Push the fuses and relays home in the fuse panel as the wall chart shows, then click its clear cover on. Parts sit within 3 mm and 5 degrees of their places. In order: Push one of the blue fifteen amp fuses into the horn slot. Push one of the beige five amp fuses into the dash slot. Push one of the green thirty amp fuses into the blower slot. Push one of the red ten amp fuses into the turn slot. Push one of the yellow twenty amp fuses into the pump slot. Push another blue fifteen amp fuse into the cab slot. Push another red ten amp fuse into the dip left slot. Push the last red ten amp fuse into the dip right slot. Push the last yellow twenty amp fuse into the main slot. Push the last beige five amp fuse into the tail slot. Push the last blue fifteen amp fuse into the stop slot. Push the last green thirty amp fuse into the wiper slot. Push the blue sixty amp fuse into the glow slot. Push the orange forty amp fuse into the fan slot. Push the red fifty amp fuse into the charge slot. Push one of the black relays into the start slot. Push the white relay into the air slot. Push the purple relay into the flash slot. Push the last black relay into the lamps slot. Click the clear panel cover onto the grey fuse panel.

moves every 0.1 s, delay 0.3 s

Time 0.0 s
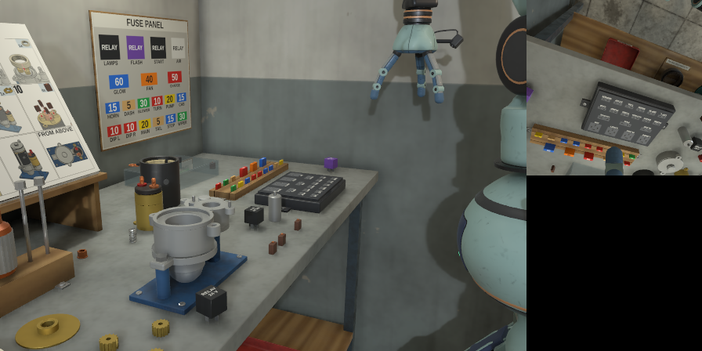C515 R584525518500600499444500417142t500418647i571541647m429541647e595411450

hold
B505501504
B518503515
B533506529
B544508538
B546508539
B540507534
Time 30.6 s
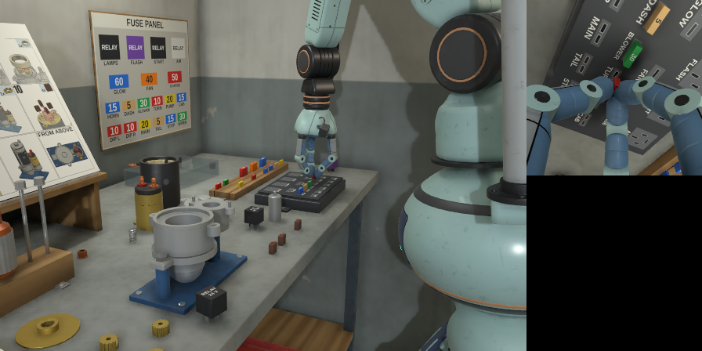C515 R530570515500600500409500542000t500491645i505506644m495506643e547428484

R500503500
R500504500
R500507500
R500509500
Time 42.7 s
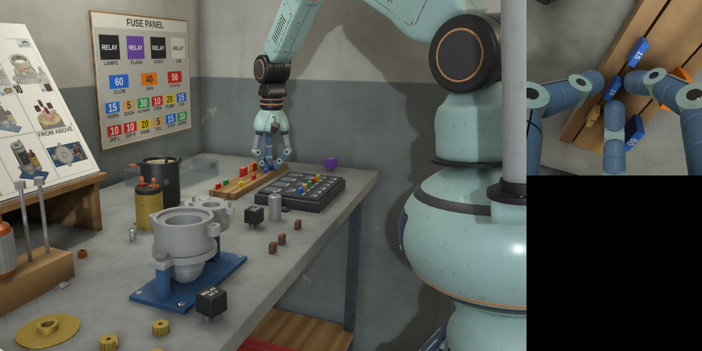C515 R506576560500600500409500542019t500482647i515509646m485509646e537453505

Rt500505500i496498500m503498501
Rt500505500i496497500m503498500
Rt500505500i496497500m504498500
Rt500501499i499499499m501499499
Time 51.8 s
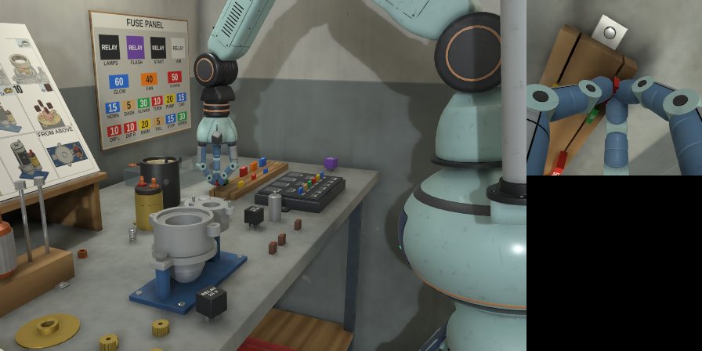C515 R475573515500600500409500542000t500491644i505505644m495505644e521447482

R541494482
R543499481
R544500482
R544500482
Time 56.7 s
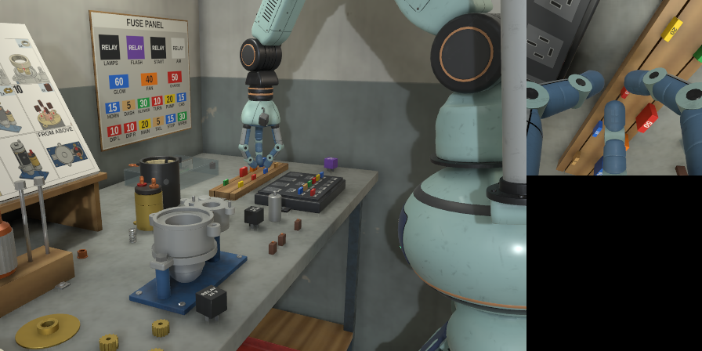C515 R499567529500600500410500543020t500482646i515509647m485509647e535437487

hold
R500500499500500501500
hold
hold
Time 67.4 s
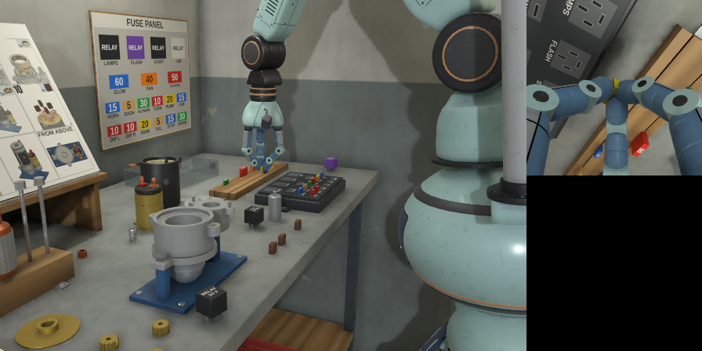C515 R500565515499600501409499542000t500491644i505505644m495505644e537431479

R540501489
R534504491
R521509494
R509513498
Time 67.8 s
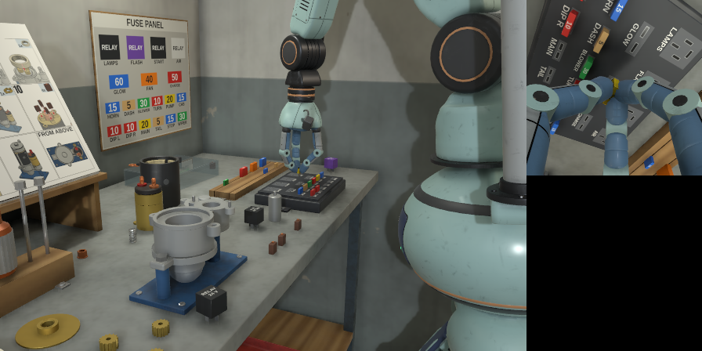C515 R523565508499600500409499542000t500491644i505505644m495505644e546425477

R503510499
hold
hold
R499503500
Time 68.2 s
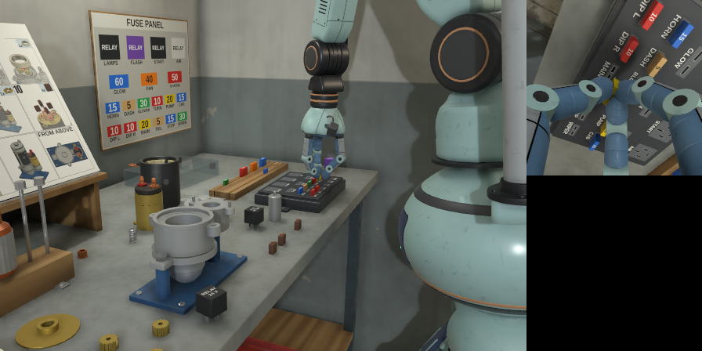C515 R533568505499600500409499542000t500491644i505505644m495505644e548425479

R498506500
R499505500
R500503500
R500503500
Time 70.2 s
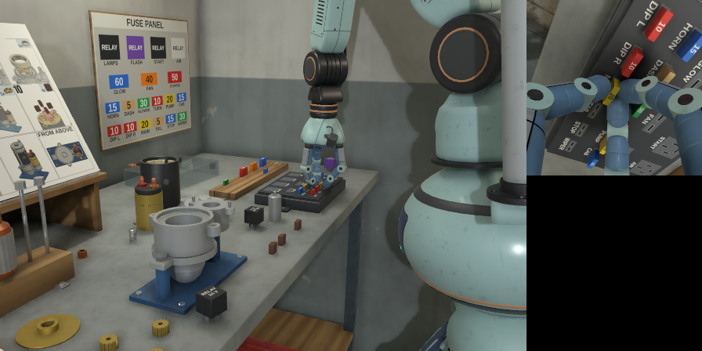C515 R533573505500600500409500542006t500488644i507508644m493508644e546428482

R485486538t500497501i505501501m495501501
R483496545t500496502i506501502m494501502
R482502548
R482505547i503500501m497500501
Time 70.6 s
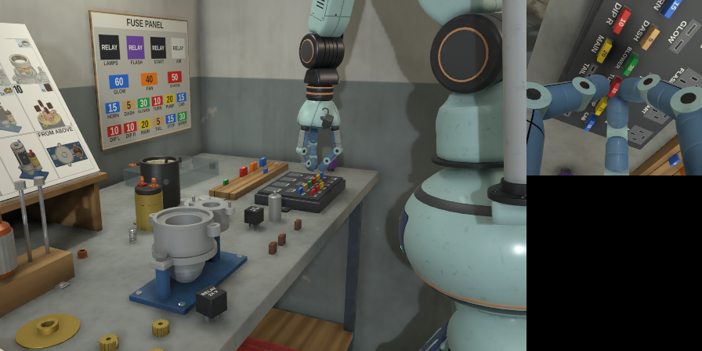C515 R530564512500600500409499542009t500487644i509508645m491508644e550423478

R482505546t500498501m498500501
R482505546
R482505547i501500500
R483504546
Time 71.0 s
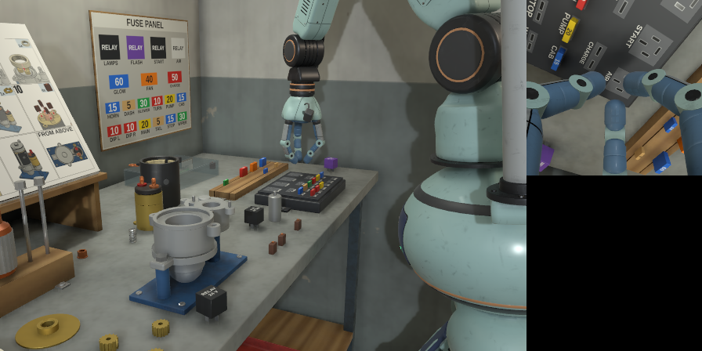C515 R523564533500600500409500542017t500483646i514509646m486509646e547430488

R483503546
R484503541
R487504534
R491507524
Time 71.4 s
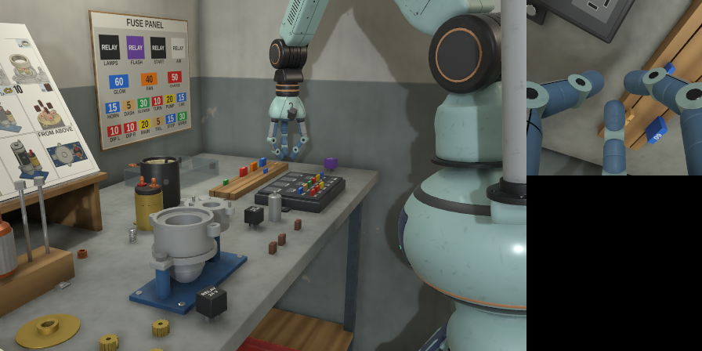C515 R515566554500600499409500542019t500482646i515509646m485509647e544441498

R495509515
R498505506
hold
hold
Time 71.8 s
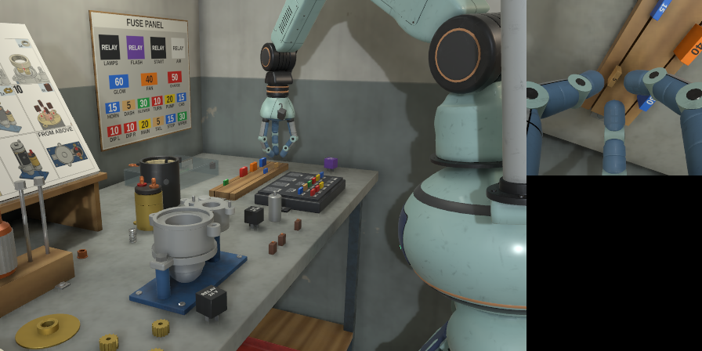C515 R510569567500600500409500542019t500482646i515509646m485509647e541451506

hold
R499507499
R499513499
R500515500
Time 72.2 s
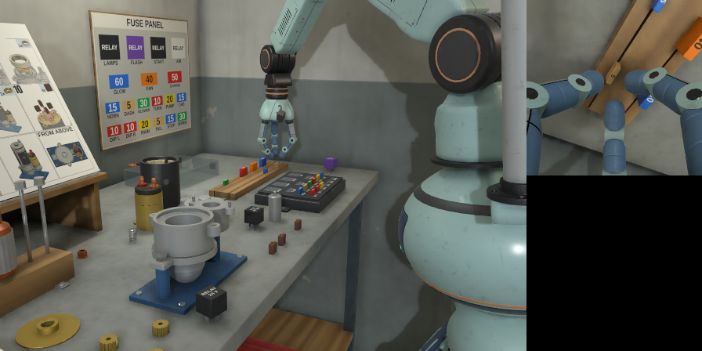C515 R510569568500600500409500542019t500482646i515509646m485509647e541453508

R500512500
R500507500
R500502500
hold
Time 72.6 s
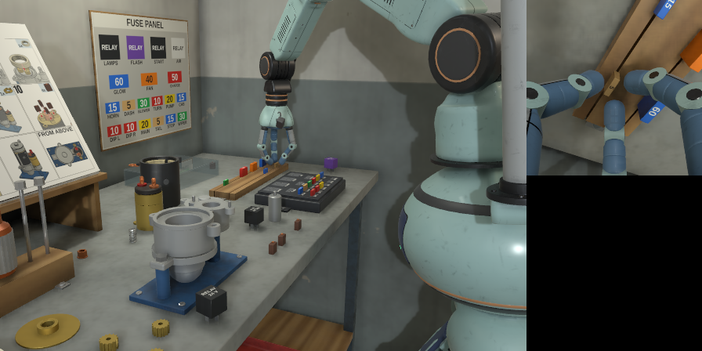C515 R510575568500600500409500542019t500482646i515509646m485509647e540455509

Rt500505500i496498500m505497500
hold
Rt500505500i496498500m505497500
Rt500505500i496498500m505497500
Rt500505500i496497500m505497500
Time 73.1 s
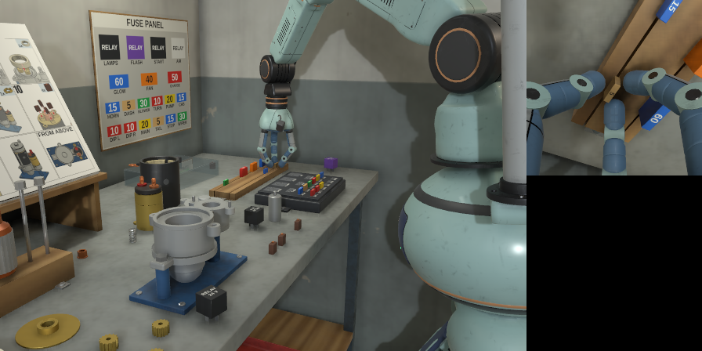C515 R510576568500600500409500542015t500484647i514508647m487508647e540456509

Rt500501499i499499499m502498498
Rt500514491i482489487m519488486
Rt500527481i468481471m532480470
Rt500535472i464478460m536477459
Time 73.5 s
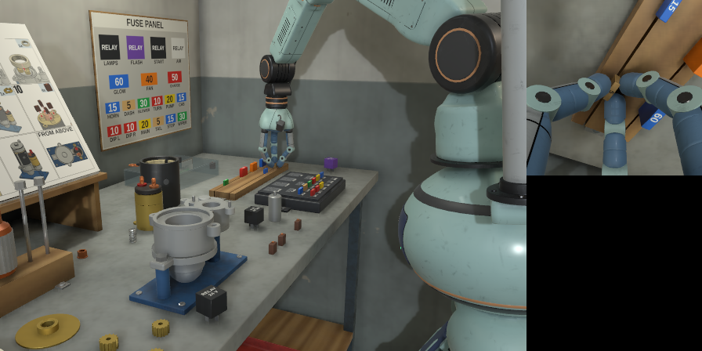C515 R510576568500600500409500542008t500488647i511507647m491506648e540456509

Rt500533473m535477459
Rt500533474i466478462
Rt500532475
hold
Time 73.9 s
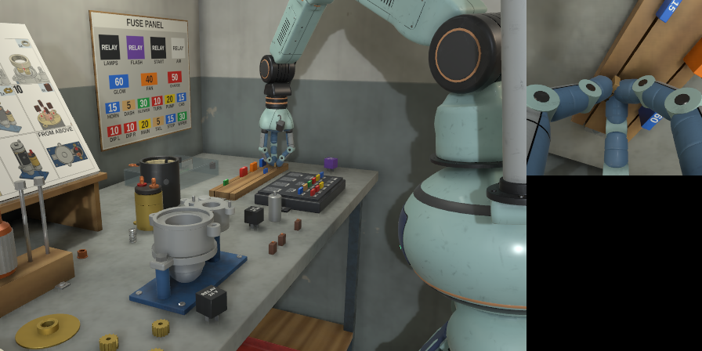C515 R510576568500600500409500542000t500491645i505505643m496505644e540456509

R500498500
R500490500
R501481497
R508478485
R514479472
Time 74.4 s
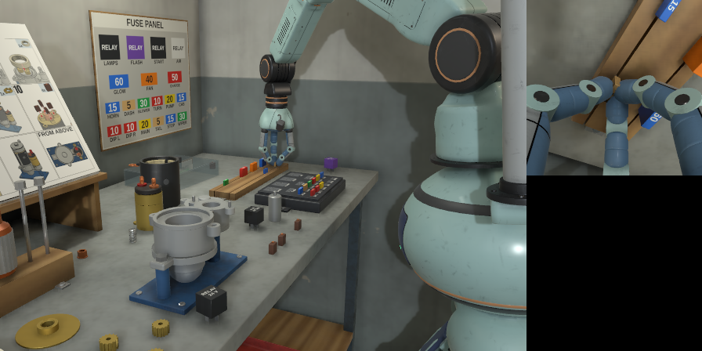C515 R510575568500600500409500542000t500491645i505505643m496505644e540456509

R519487462
R521495457
R522499455
R522500456
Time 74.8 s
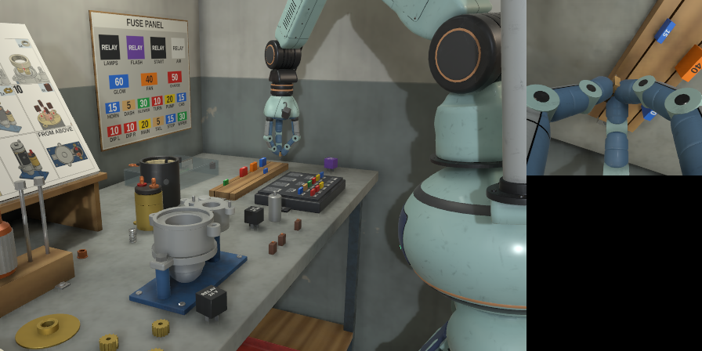C515 R514566559499600501409499542000t500491645i505505643m496505644e542446503

R523501455
R522500455
R522500455
R521500457
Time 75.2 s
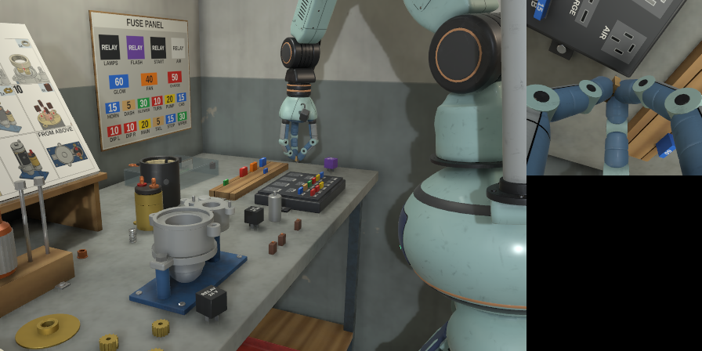C515 R524565539499600501409499542000t500491645i505505643m496505644e546435493

R519501462
R516503468
R510509480
R504513491
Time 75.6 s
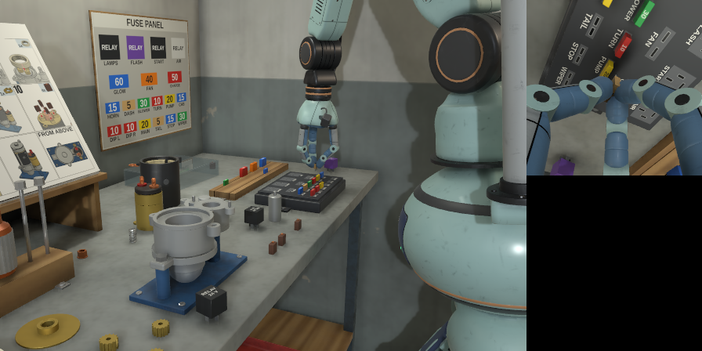C515 R533566520499600501409499542000t500491645i505505643m496505644e550427484

R501509498
R500503500
hold
hold
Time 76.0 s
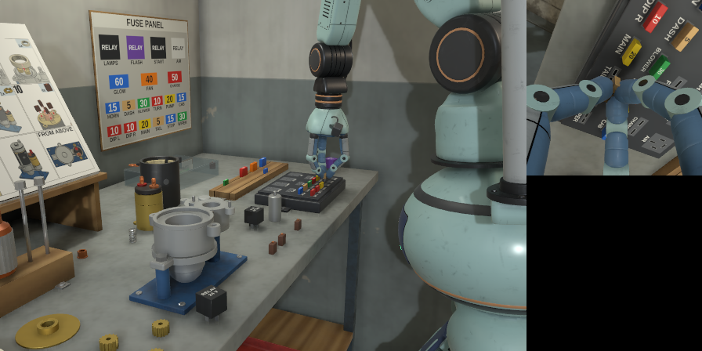C515 R537570512500600500409500542000t500491645i505505643m496505644e550426483

R500502501500501500500
R500503502
R500503501
R500503500
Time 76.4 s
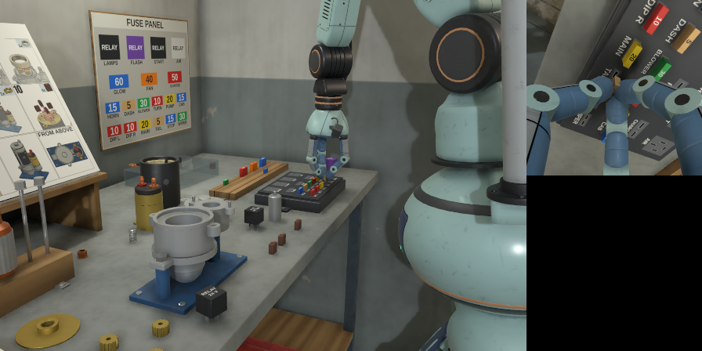C515 R537570512500600500409500542000t500491645i505505643m496505644e550426483

R500503500
R500504500
R500506500
R500508500
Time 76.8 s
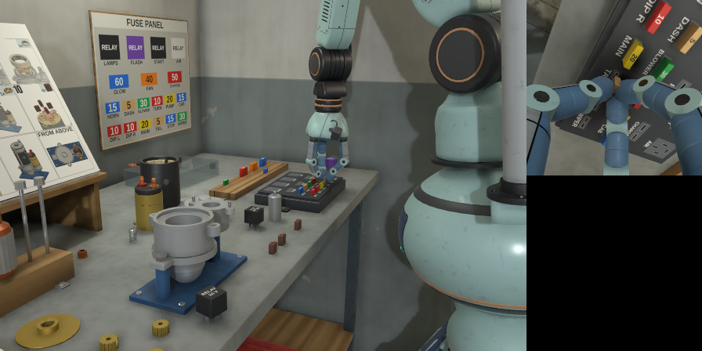C515 R537571513500600500410500543000t500491645i505505643m496505644e549427484

R500510500m535477460
R500512500i466478463
R500511500
hold
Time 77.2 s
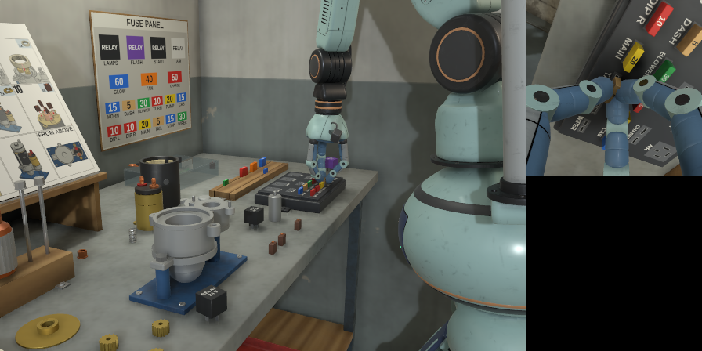C515 R536572512500600500410499543000t500491644i505506643m496506644e548428485

hold
R500505500t500517490i480487484m521486483
R499502500t500499500i499500500m501500500
R499501500t500498500i501501500m499501500
R500501500t500497500i502501500m498501500
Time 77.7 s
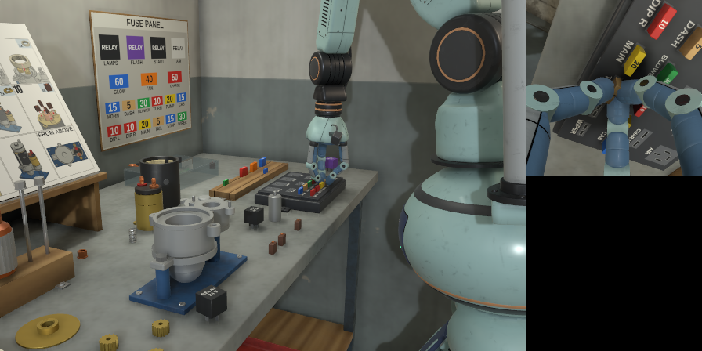C515 R537573512500600500410499543000t500492644i505506643m496506644e548429486

R500500500t500499499
R500497501
R498485502
R495475504t500499500i501500500m499500500
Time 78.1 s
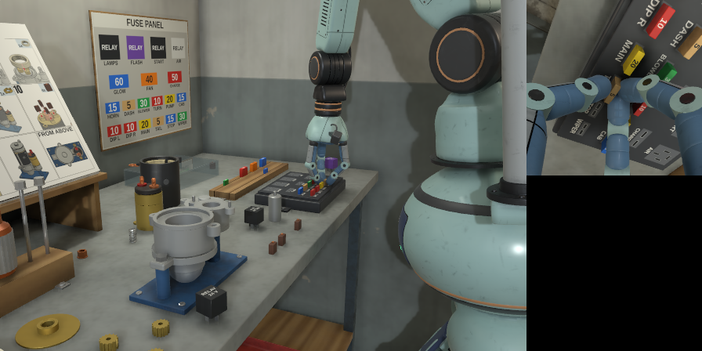C515 R536573512500600500410500543006t500488644i508508644m494508645e548429486

R484480514i502501500m496502500
R473492527t500497502i504501501m494502501
R468499535t500496502i505501502m494501501
R468502536i505501502m495500501
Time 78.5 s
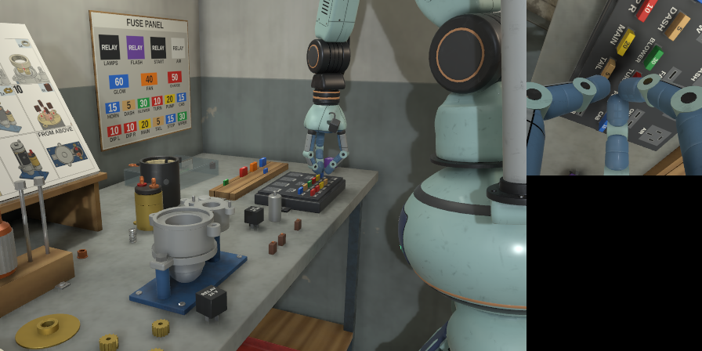C515 R535566514499600500410499543007t500487644i509508644m493508645e551425482

R469503536t500497501m497500501
R470502535m498500501
R469502536
R471502534
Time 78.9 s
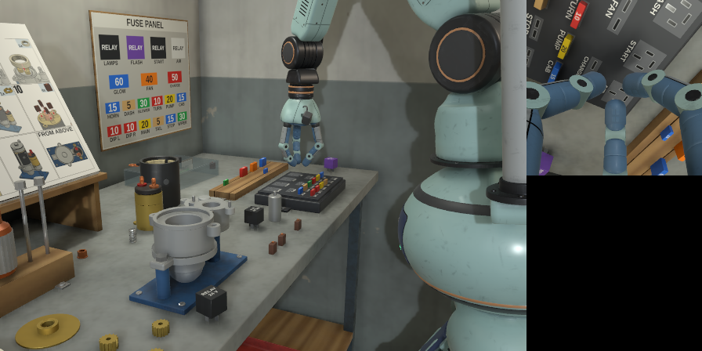C515 R521566529500600500410500543017t500483646i514509646m486509646e546430486

R474503530
R478504524
R485506517
R491508510
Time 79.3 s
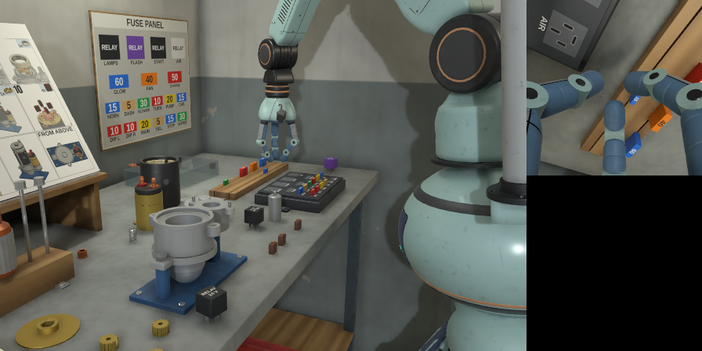C515 R510566543500600500410500543019t500482646i515509646m485509647e540439494

R496506504500499500500
hold
hold
hold
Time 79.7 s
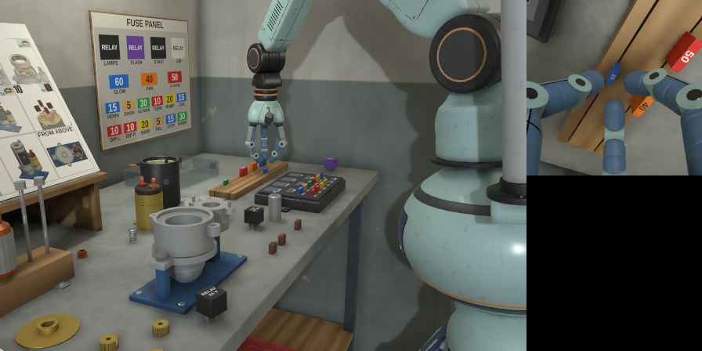C515 R503569551500600500410500543019t500482646i515509646m485509647e537446499

R500507500
R500514501
R500516501
R501513500
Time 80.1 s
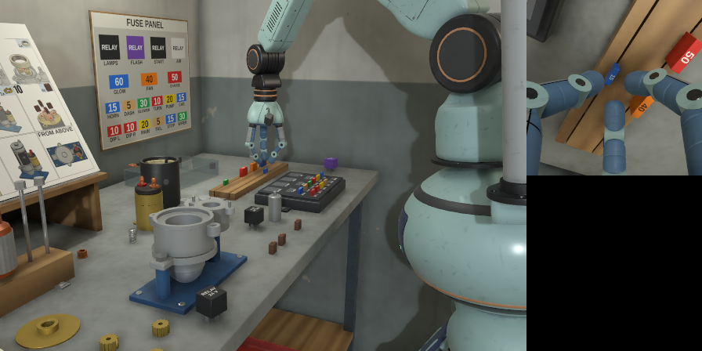C515 R502570551500600500409500542019t500482646i515509646m485509647e536447499

R500507500
hold
hold
Rt500504500i497497500m504497500
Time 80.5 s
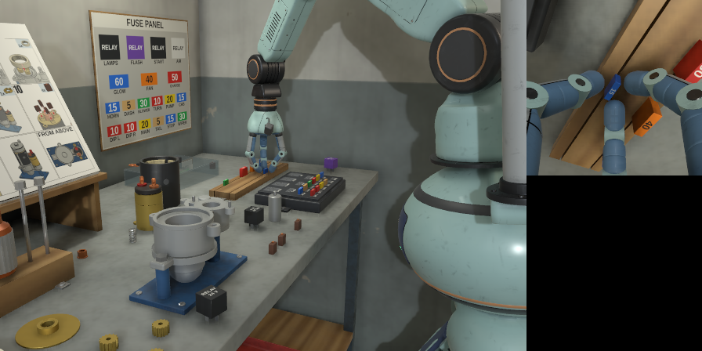C515 R502576552500600500409500542019t500482646i515509646m485509647e535450501

hold
Rt500504500i496498500m505497500
Rt500504500i496498500m505497500
Rt500504500i496498500m505497500
Rt500499500i496497500m501500499
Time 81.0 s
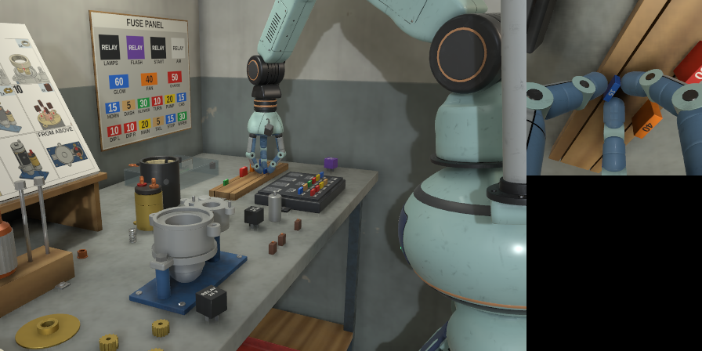C515 R502576552500600500409500542012t500486646i513507646m488507647e535451501

Rt500507497i492495495m510494494
Rt500521487i476486481m526484479
Rt500532476i465479463m536478462
Rt500534473i465478460m536477458
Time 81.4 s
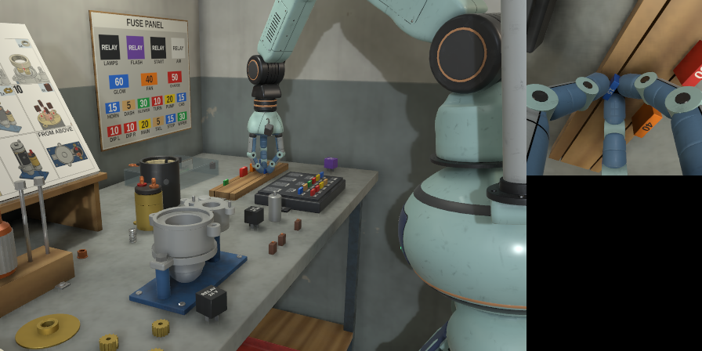C515 R502576552500600500409500542007t500486647i509506647m491506647e535451501

Rm536477459
Rt500532475
hold
hold
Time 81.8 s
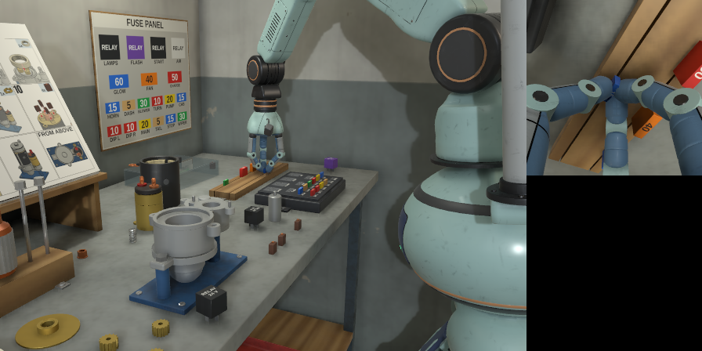C515 R502576552500600500409500542000t500490645i505505644m496505644e535451501

R501491499
R502481498
R512476490
R522477481
R530485475
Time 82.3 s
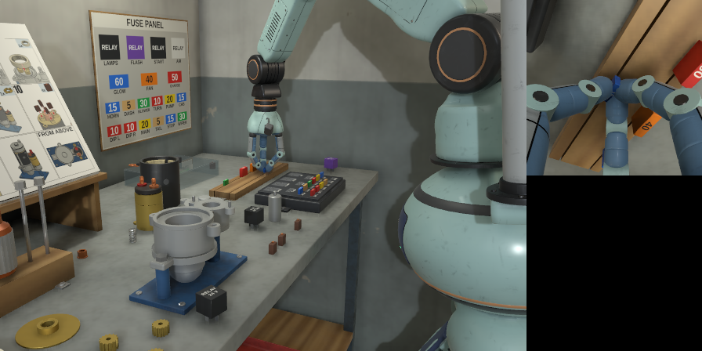C515 R502574552500600500409500542000t500490645i505505644m496505644e535450501

R536494470500500500500
R538499468
R538500468
R537500468
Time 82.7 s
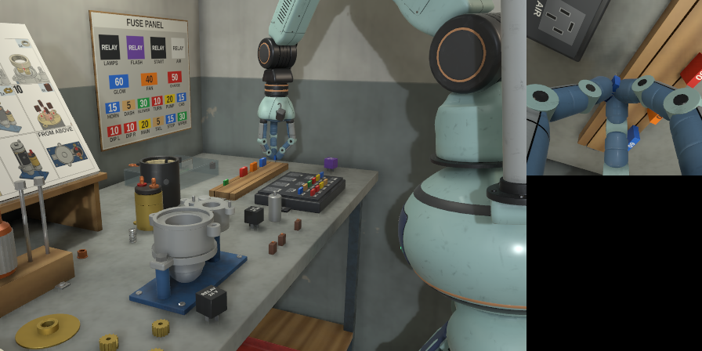C515 R511565544500600500409500542000t500490645i505505644m496505644e541438494

R536500469
R533502473
R528504477
R517509486
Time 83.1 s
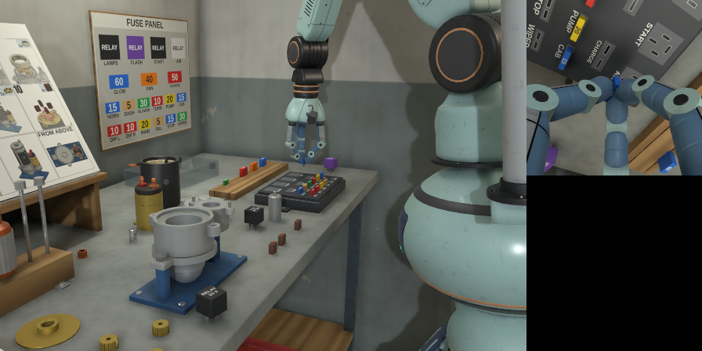C515 R528565529499600501409499542000t500490645i505505644m496505644e549429487

R508512493
R502509498
hold
hold
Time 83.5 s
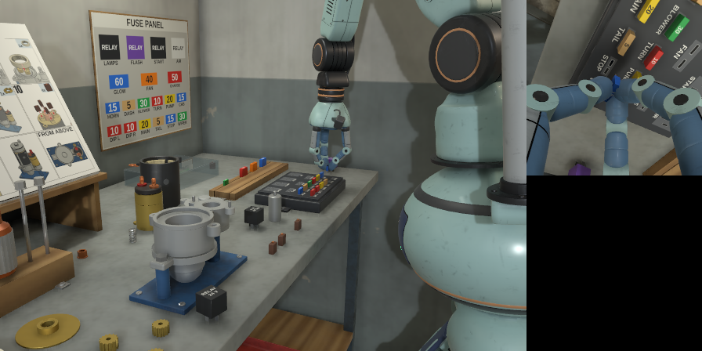C515 R539567519499600500409499542000t500490645i505505644m496505644e552426485

R500500500
hold
R499502501500502500500
R499504501500503500500
R500504501500502500500
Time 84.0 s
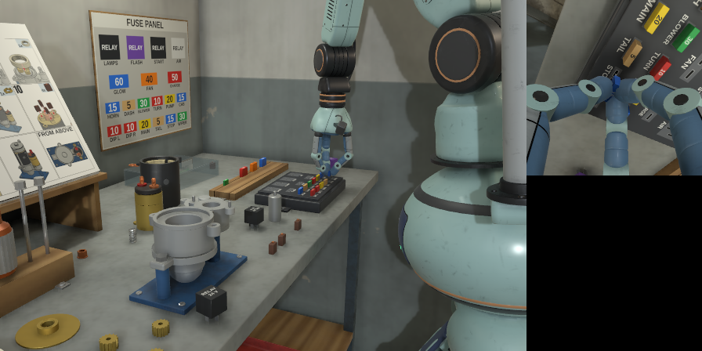C515 R540569519500600500409500542000t500490645i505505644m496505644e552427486

R500503500
R500503500
R500504500
R500505500
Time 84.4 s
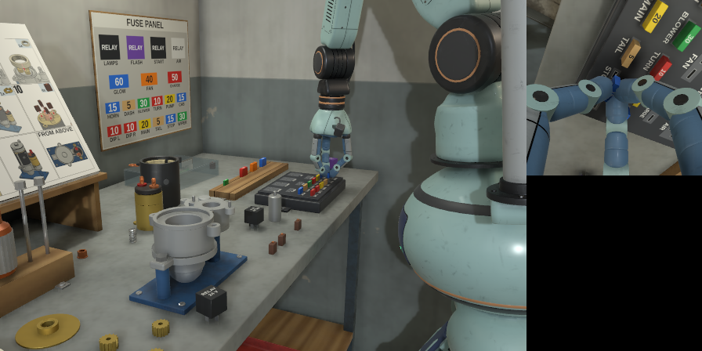C515 R540571519500600500410500544000t500490645i505505644m496505644e551428488

R500508499m535477460
R500510499
R500511500t500531476i466478462
R500510500
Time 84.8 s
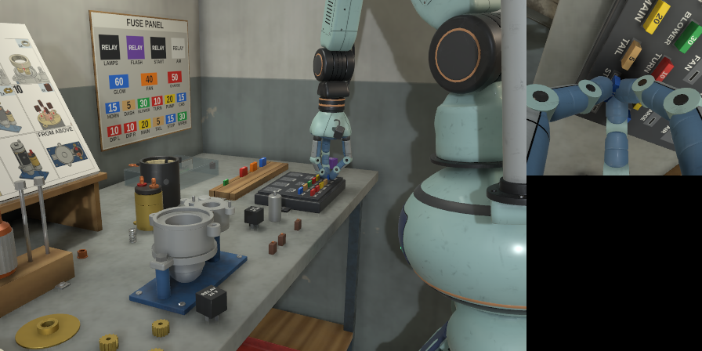C515 R539572519500600500410500545000t500491644i505505644m496505644e551429488

hold
hold
R500504500t500517490i479487484m521486483
R500502500t500499500i499500500m501500500
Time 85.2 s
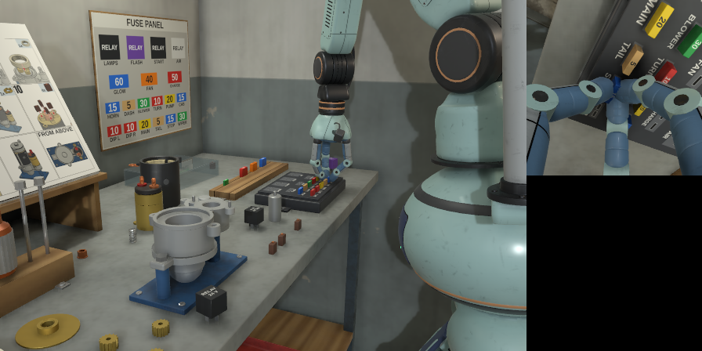C515 R540573519500600500410500545000t500491644i505505644m496506644e550430490

R500501500t500498500i502501500m499501500
R500501500t500497500i502501500m498501500
R500500500
R500497500
R497482500m499500500
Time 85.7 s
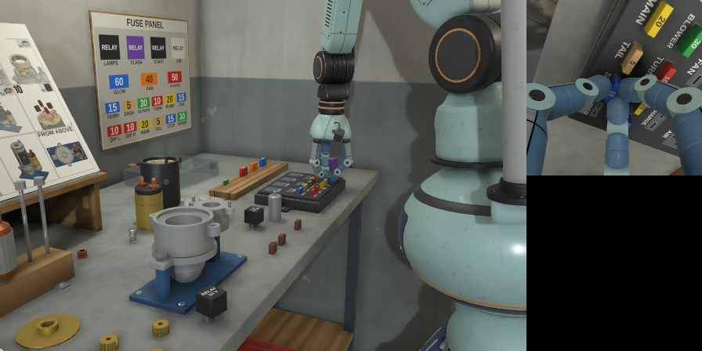C515 R540573519500600500410500545005t500488645i508507645m495507645e550430489

R491469500t500499500i501500500m499500500
R474476500i503501500m495502500
R455491502t500498501i505502501m494502501
R446499505500499500500t500497501i505502501m494501501
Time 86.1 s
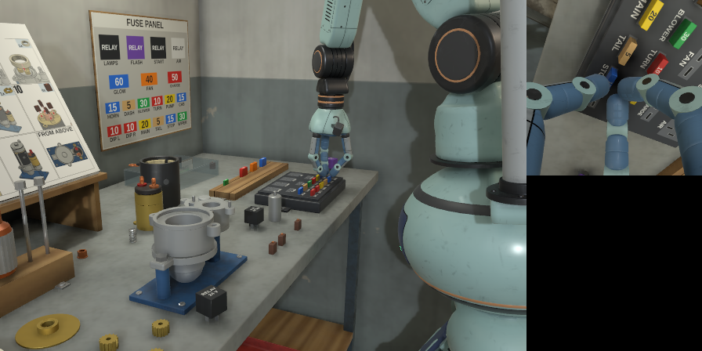C515 R538568519500600500410500545007t500487644i508507645m493507645e551428487

R445501506t500497502i504501502m495501502
R444502505500499501500m497500501
R446503504499498501500t500498501i502500501
R445504503t500499500m499500500
